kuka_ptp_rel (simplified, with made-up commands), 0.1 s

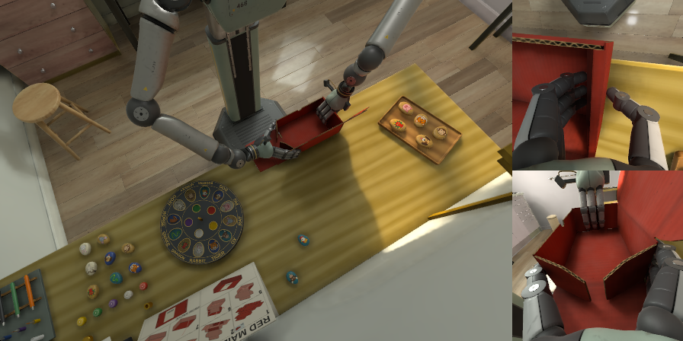R joints 37 48 -81 87 -18 41 121, 433 -46 40, 1 98 -20, 100 -1 -3, 126, tips 0 -85 139, 23 80 142, 0 80 143, -23 81 143. L joints 86 44 -120 112 -50 -8 62, 428 166 28, -1 -20 -98, 1 98 -20, 29, tips 0 23 144, 23 -24 146, 0 -24 147, -23 -24 146. Torso joints 773. Base. Camera 804 -358 976, -31 13 -94, 49 87 -4

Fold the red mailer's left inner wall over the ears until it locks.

L: GRIP(17.7)
L: SET_thumb({thumb_x 0.0, thumb_y -2.2, thumb_z -0.1})
L: SET_ring({ring_x 0.0, ring_y 2.6, ring_z 0.1})
